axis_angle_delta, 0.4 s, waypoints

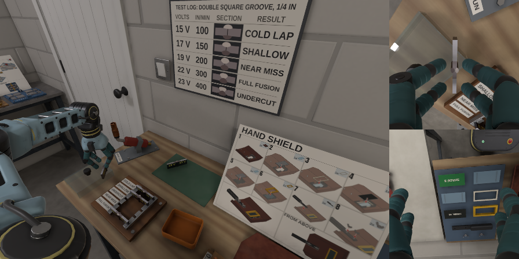R 275 -385 1116, 0 0 -100, 0 100 0, 112, tips 19 -66 131, 19 66 131, -19 66 131, -19 -66 131. L 302 684 903, 0 0 -100, 75 -66 0, 19, tips 19 18 131, 19 -18 131, -19 -18 131, -19 18 131. Base. Head 40 33. Camera 119 58 1408, 64 54 -55, 64 -77 0

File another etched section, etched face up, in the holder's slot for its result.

right position: 0.0 0.0 0.0; rotation: 0.69 -0.72 -0.06 0.1
left position: 0.1 0.0 -2.2; rotation: 0.15 0.10 0.98 0.1; gripper: 0.4; thumb: 0.0 -0.8 0.0; index: 0.0 0.8 0.0; middle: 0.0 1.0 0.0; ring: 0.0 -0.8 0.0
